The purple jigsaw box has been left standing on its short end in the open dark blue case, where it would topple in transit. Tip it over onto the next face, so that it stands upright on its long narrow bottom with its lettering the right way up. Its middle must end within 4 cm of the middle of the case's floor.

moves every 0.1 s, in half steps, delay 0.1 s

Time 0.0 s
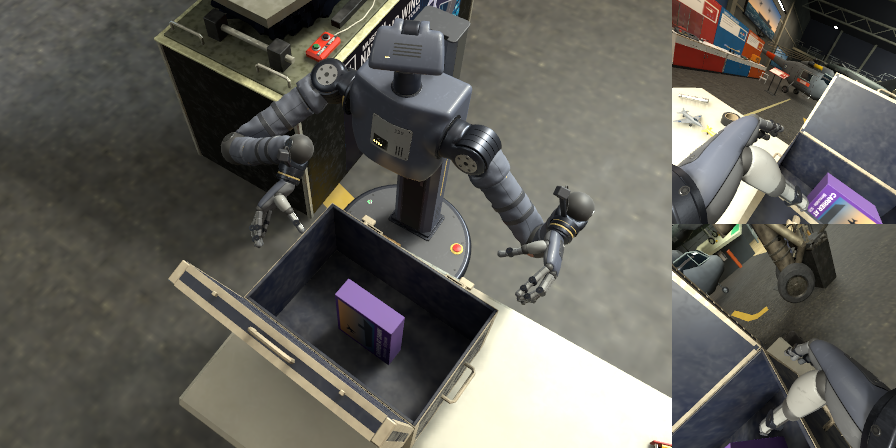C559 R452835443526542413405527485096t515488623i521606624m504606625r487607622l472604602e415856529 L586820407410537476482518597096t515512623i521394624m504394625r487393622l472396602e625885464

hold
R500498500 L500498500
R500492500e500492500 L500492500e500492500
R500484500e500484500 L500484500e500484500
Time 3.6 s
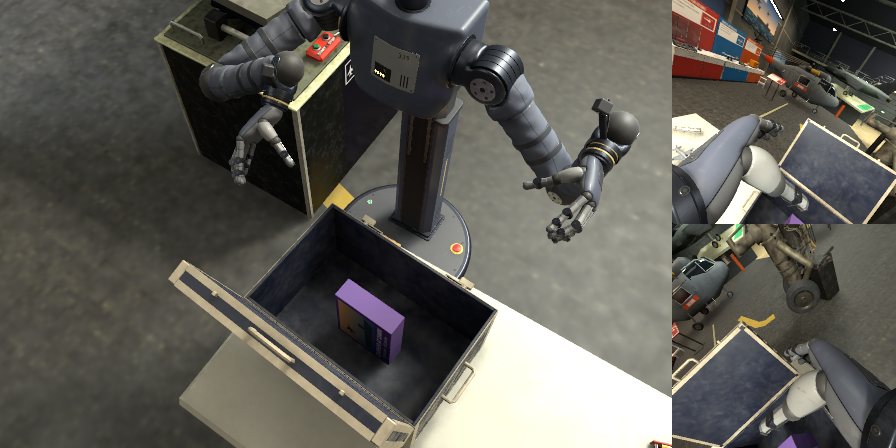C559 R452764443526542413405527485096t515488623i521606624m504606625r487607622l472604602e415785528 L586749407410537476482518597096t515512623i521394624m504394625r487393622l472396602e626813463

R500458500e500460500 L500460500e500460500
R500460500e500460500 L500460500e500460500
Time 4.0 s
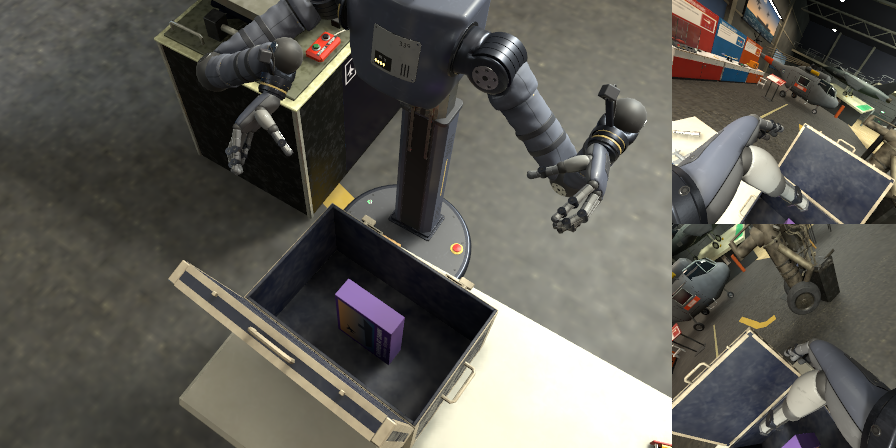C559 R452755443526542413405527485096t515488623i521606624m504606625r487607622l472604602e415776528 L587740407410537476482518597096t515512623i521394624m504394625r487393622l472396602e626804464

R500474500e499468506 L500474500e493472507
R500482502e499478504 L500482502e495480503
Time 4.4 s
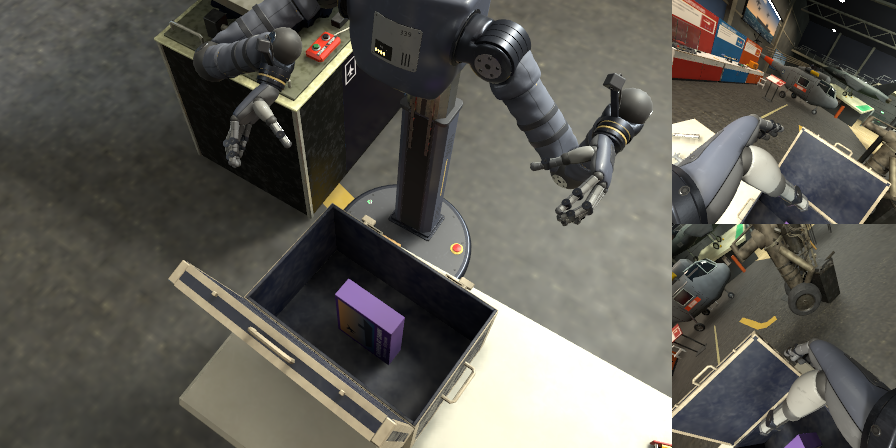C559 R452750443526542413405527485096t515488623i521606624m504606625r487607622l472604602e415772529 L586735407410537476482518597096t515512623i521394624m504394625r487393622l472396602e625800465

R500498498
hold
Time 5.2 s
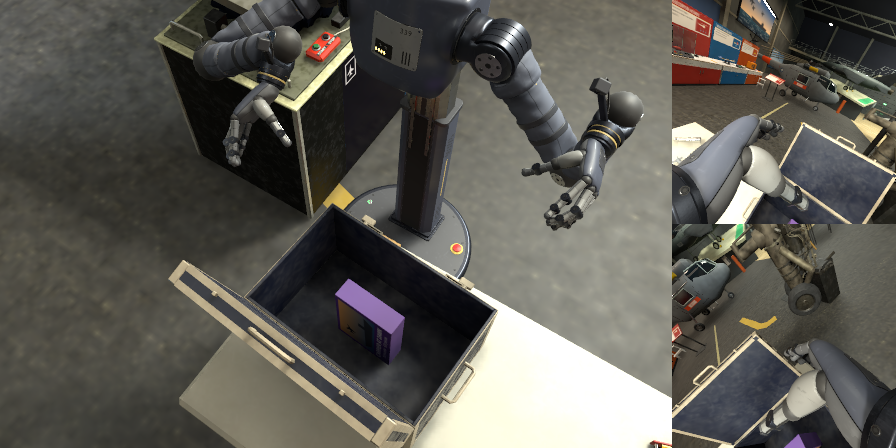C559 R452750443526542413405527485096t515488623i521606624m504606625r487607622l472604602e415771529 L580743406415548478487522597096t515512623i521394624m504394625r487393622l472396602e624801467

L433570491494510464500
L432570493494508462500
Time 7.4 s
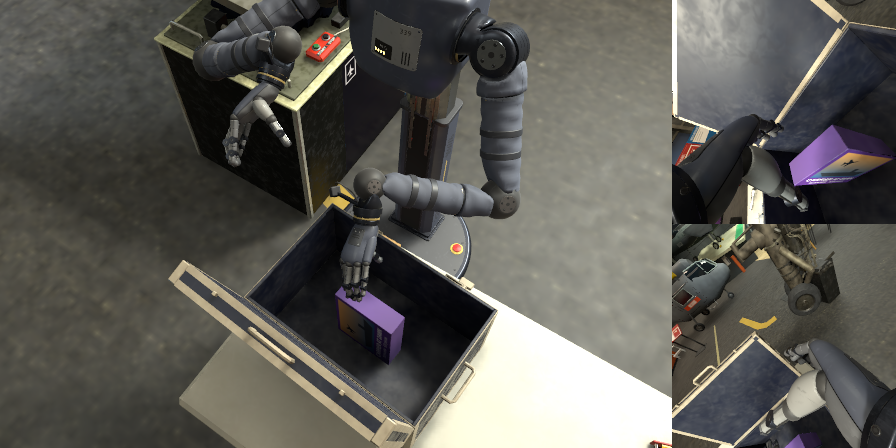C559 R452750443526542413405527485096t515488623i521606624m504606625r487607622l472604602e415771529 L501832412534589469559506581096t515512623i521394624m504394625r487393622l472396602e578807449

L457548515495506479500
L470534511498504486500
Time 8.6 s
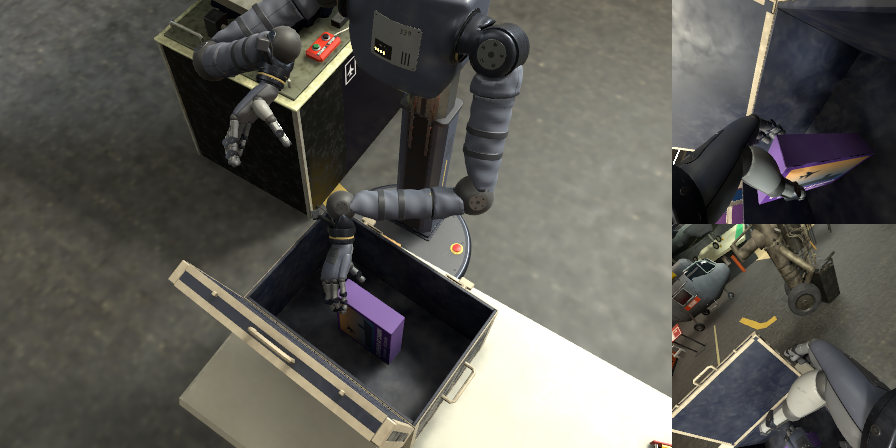C559 R452750443526542413405527485096t515488623i521606624m504606625r487607622l472604602e415771529 L495857413544583466561500579084t515502625i521404626m504401625r488401622l472402606e569811455

L502518498t500500499i500501500l500502501
Lt500491500i500504500m500503500
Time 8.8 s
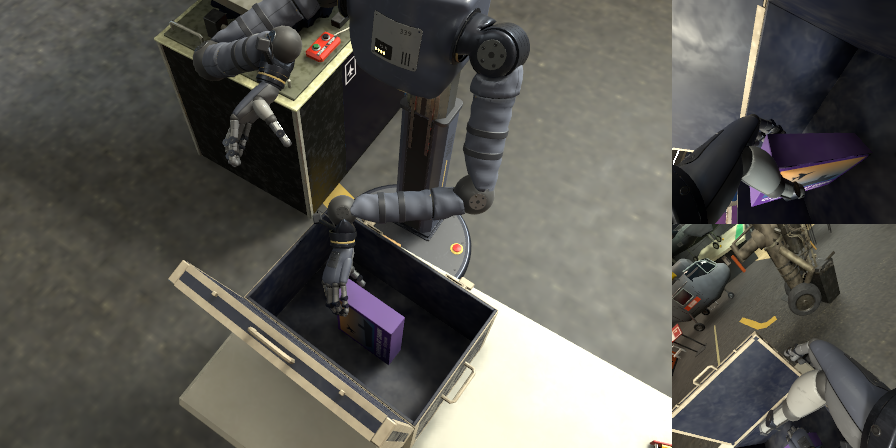C559 R452750443526542413405527485096t515488623i521606624m504606625r487607622l472604602e415771529 L495860413544583466561500579075t515495626i521407627m504404625r488403622l472403606e569811455

L500500500t501479499i500511500m500507500
Lt500506499i500498499m500499500
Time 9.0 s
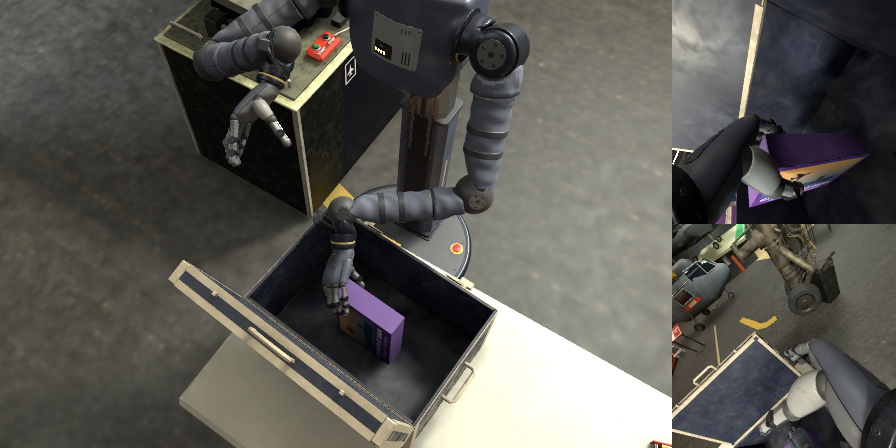C559 R452750443526542413405527485096t515488623i521606624m504606625r487607622l472604602e415771529 L495860413544583466561500579065t515489625i521411626m504407625r488404622l472404606e569811455

Lt500505499i500498499m500503500r500504500l500503501
Lt499501499i500500499m500505500r500505500l500504502
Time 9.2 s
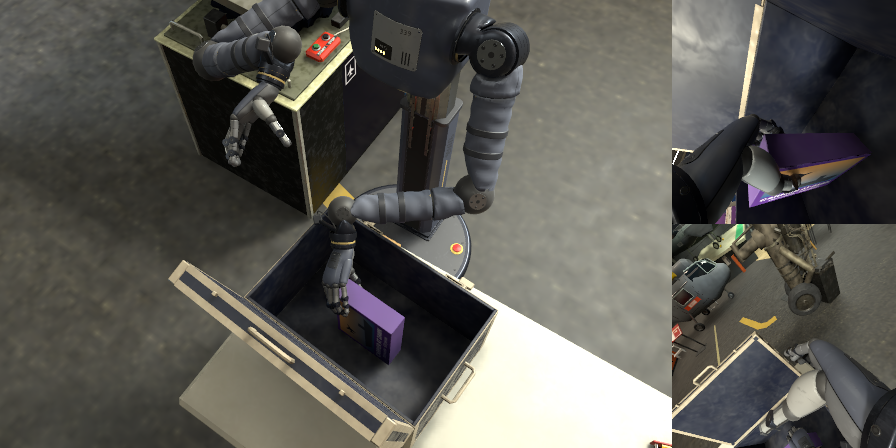C559 R452750443526542413405527485096t515488623i521606624m504606625r487607622l472604602e415771529 L495860413544583466561500579071t515494625i521408626m504407625r488405622l472405607e569811455

Lt500498500m500505500r500505500
Lt500497500i500505500m500505500r500505500l501507502
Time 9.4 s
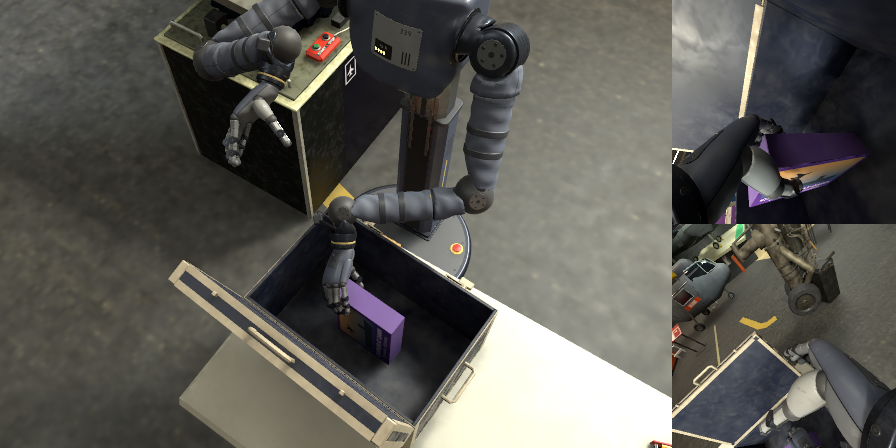C559 R452750443526542413405527485096t515488623i521606624m504606625r487607622l472604602e415771529 L495860413544583466561500579063t515490625i521412625m504412625r488408621l472407608e569811455

Lt500497500i500505500m500505500r500505500l501508501
Lt500497500i500505500m500505500r500505500
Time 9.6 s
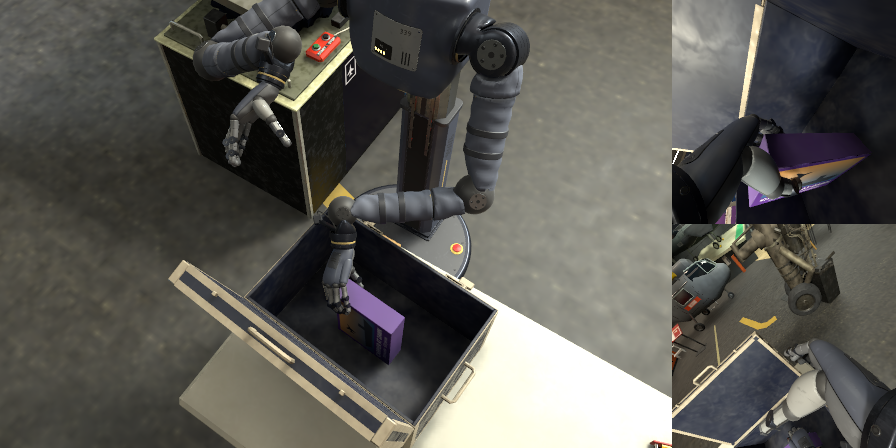C559 R452750443526542413405527485096t515488623i521606624m504606625r487607622l472604602e415771529 L495860413544583466561500579060t515490625i521415625m504414625r488412621l473413609e569811455

Lt500497500i500505500m500505500r500505500l500504500
Lt500497500i500505500m500505500r500505500l500505500
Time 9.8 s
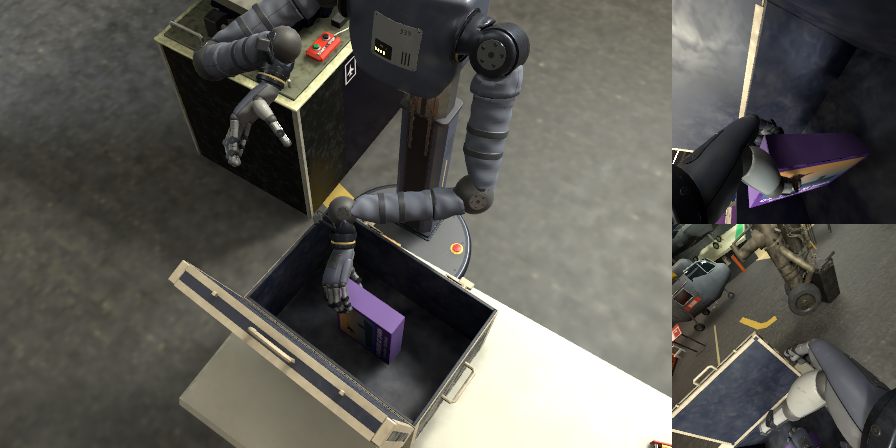C559 R452750443526542413405527485096t515488623i521606624m504606625r487607622l472604602e415771529 L495860413544583466561500579056t515488625i521417625m504417625r488415621l473416609e569811455

Lt500497500i500505500m500505500r500505500l500505500
Lt500501500i500501500m500501500r500506500l500504500
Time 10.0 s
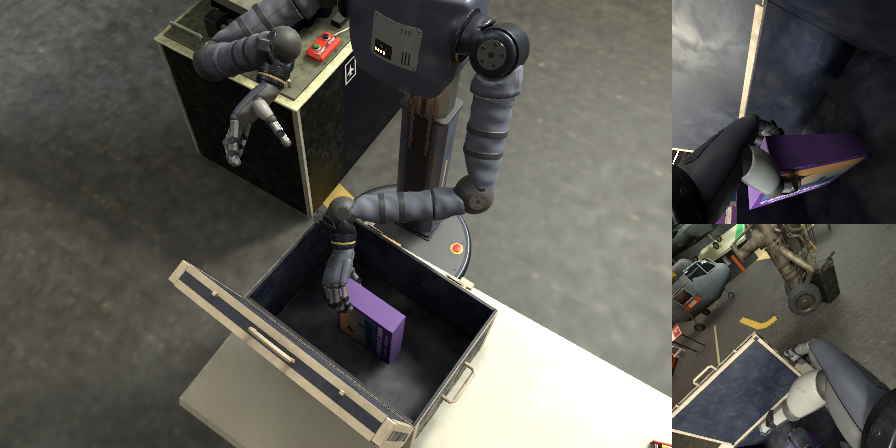C559 R452750443526542413405527485096t515488623i521606624m504606625r487607622l472604602e415771529 L495860413544583466561500579053t515487625i521419625m504419625r488418621l473420609e569811455

Lt500492499i500504500m500501500r500506500
Lt501482497i500508499m500503499
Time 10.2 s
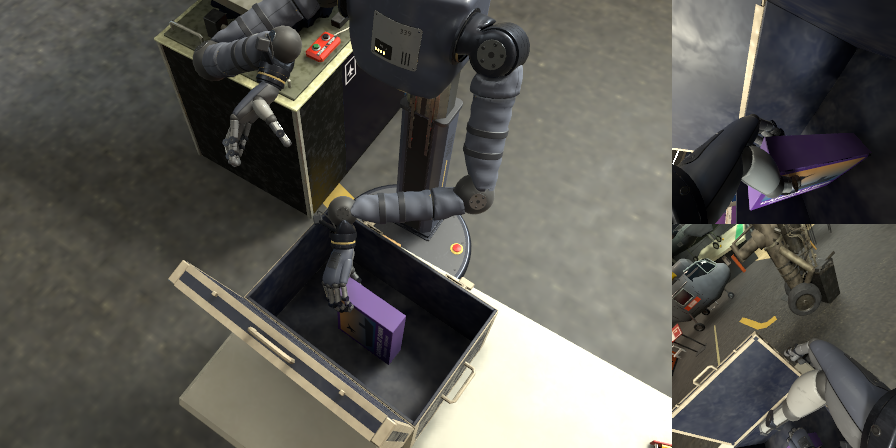C559 R452750443526542413405527485096t515488623i521606624m504606625r487607622l472604602e415771529 L495860413544583466561500579053t515487625i521420625m504420626r488421622l473421609e569811455

L500498502502500502500t501476496i500511499m500506499r500502500
L502484500505500507500r500503500l500501500
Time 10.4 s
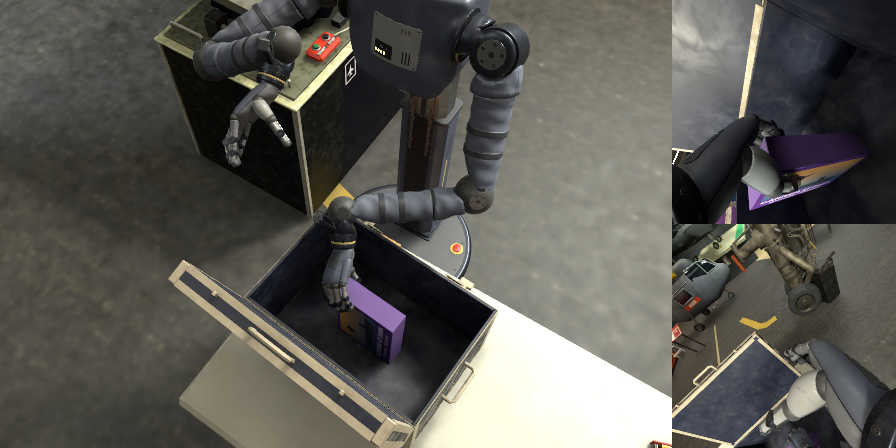C559 R452750443526542413405527485096t515488623i521606624m504606625r487607622l472604602e415771529 L495860413543583466561500579050t515485624i521420625m504420625r488420622l473421609e570811455

L502466500510500512500t501476495i500513498m500508498l500502500
L502452498515500519500
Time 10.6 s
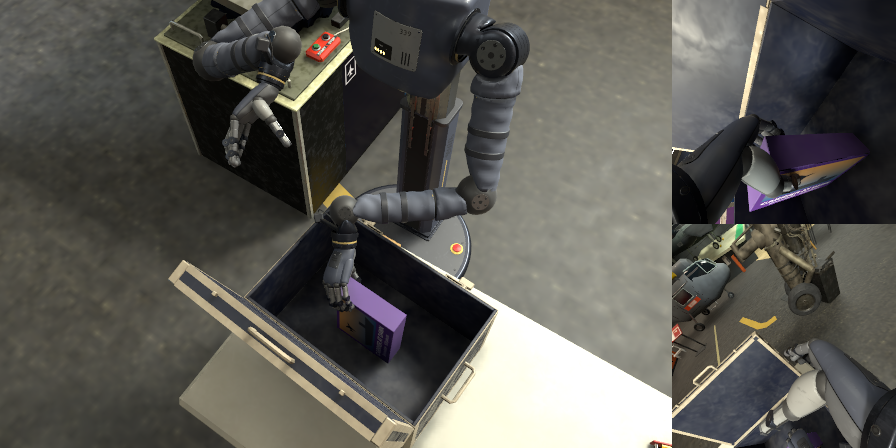C559 R452750443526542413405528485096t515488623i521606624m504606625r487607622l472604602e415771529 L495857413540586469561500579050t516485624i521420625m504420625r487420622l473421609e572811454

L505448497520498526500
L505456495520500526500r500504499l500502500
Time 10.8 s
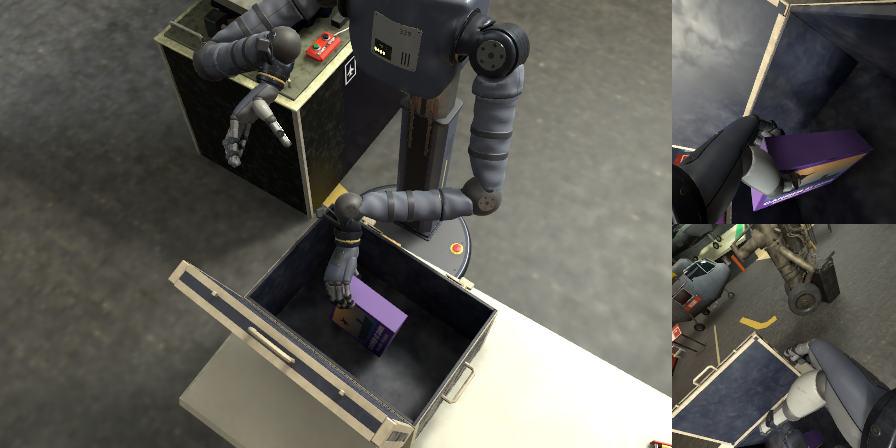C559 R452750443526542413405528485096t515488623i521606624m504606625r487607622l472604602e415771529 L495852413531592476561500579050t517485624i521420625m504420625r487421622l473422609e576810453

L505464493520500526500e537490486
L505470493520500526500
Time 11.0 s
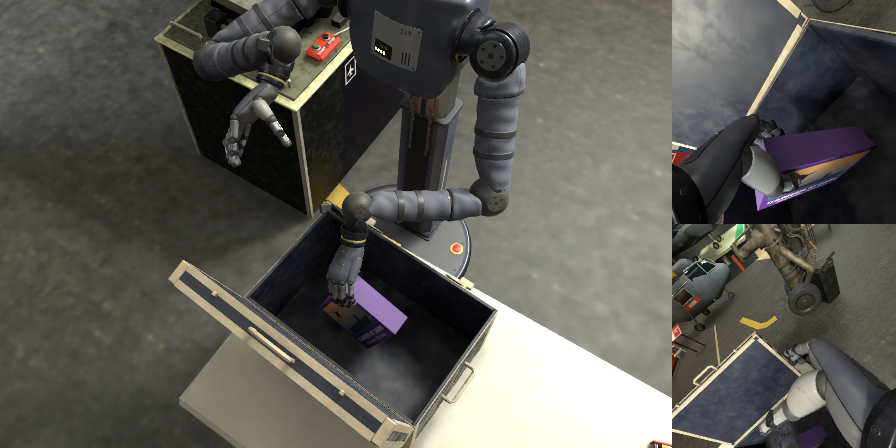C559 R452750443526542413405527485096t515488623i521606624m504606625r487607622l472604602e415771529 L496848413522596483561499579050t517485624i521421625m504421625r487421622l473422609e580809452

L505474493520500526500
L507482495520502526500t498476495m500507499
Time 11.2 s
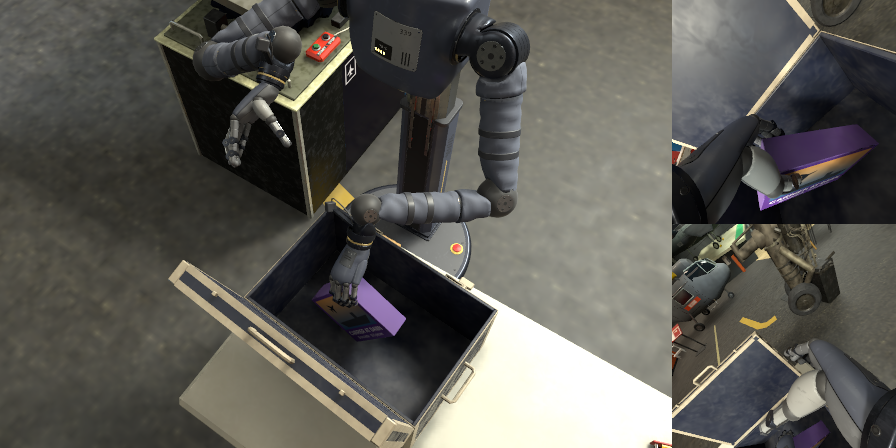C559 R452750443526542413405528485096t515488623i521606624m504606625r487607622l472604602e415771529 L496846412513599491561499579050t517485624i521421625m504421625r487421622l473422609e584809451

L507486495520502526500
L505490495520500526500
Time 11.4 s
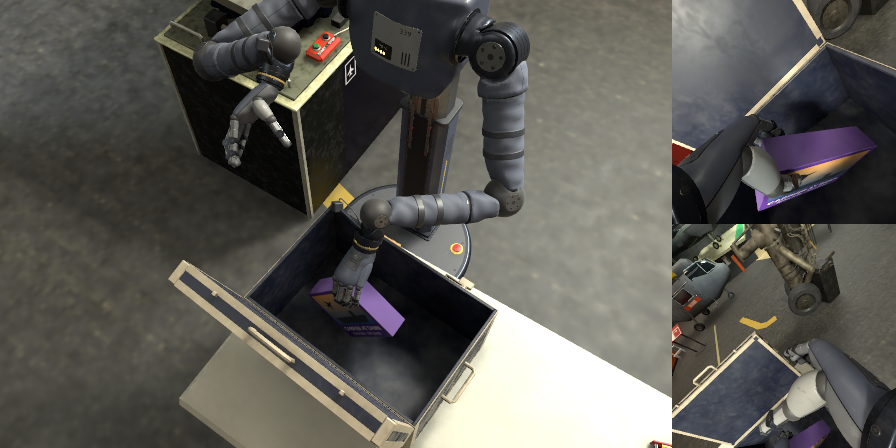C559 R452750443526542413405528485096t515488623i521606624m504606625r487607622l472604602e415771529 L496845412503600499562499578050t517485624i521421625m504421625r487421622l473422609e588808451

L505492495518500525500
L505498497516500523500
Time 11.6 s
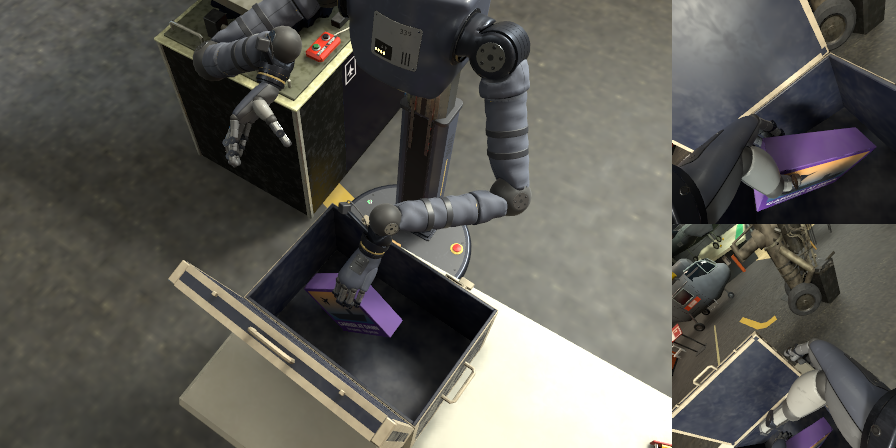C559 R452750443526542413405527485096t515488623i521606624m504606625r487607622l472604602e415771529 L496844411493600506562500578050t516485624i521421625m504421625r487421621l473422609e591808452

L503500496515500519500
L502500498508500512500t497476495l501502500
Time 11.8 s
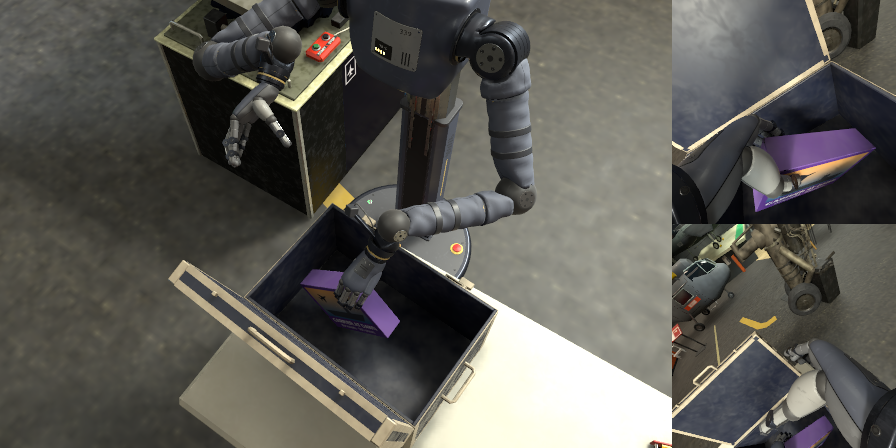C559 R452750443526542413405527485096t515488623i521606624m504606625r487607622l472604602e415771529 L496844411486598512562499578050t516485624i521421625m504421625r487421621l473422609e593808453

hold
L500496502500498500500
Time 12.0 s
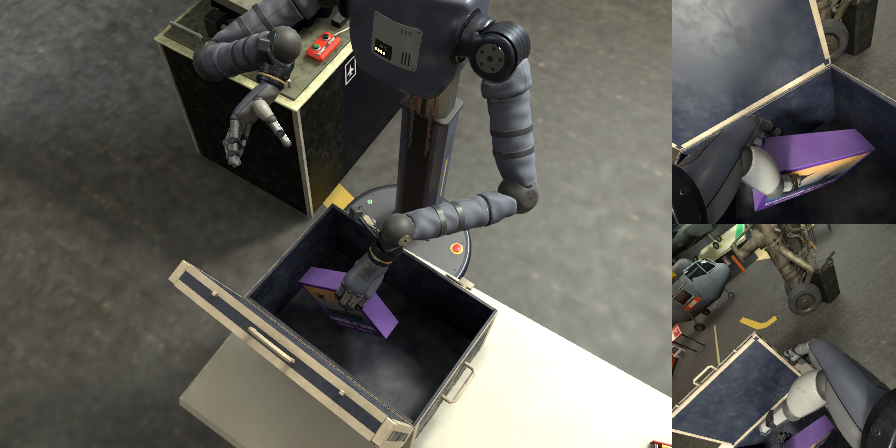C559 R452750443526542413405527485096t515488623i521606624m504606625r487607622l472604602e415771529 L496845411484598513562500578050t515485624i521421625m504421625r487421621l473422609e594808453

hold
L500496500500500500500
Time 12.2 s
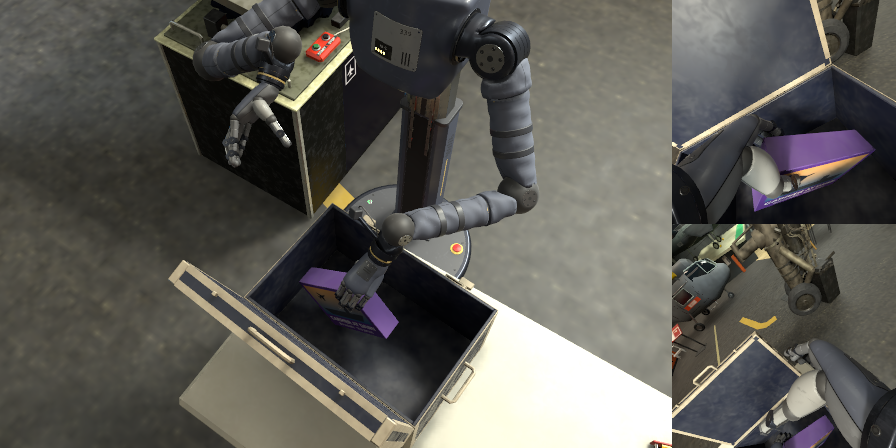C559 R452750443526542413405527485096t515488623i521606624m504606625r487607622l472604602e415771529 L496844411484598513562500579050t515485624i521421625m504421625r487421621l473422609e594808453

hold
L502500498502500502500
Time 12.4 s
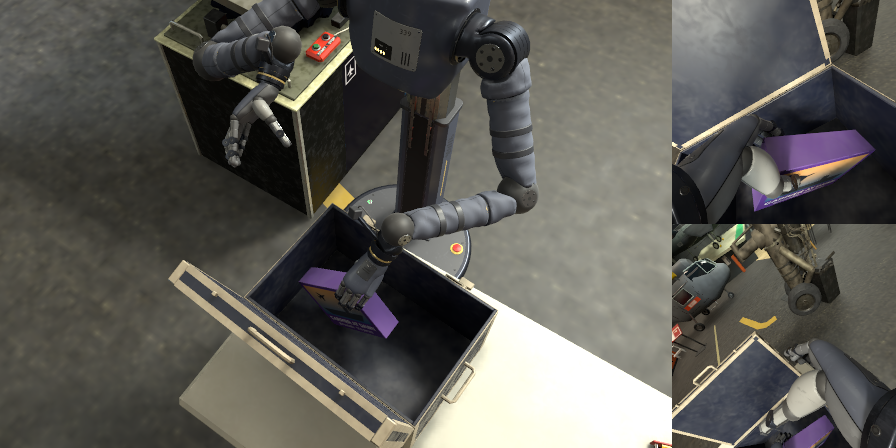C559 R452750443526542413405528485096t515488623i521606624m504606625r487607622l472604602e415771529 L496844411484598513562500579050t515485624i521421625m504421625r487421621l473422609e594808453

L509512493507504509500
L519524483513506516500
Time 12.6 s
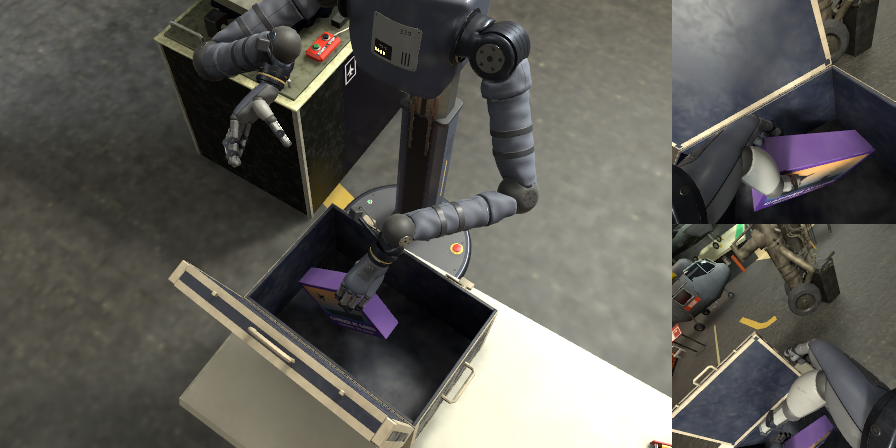C559 R452750443526542413405528485096t515488623i521606624m504606625r487607622l472604602e415771529 L497846411482597515563500578050t515485624i521421625m504421625r487421621l473422609e595808453

L536534468517504519500
L550538456517502521500
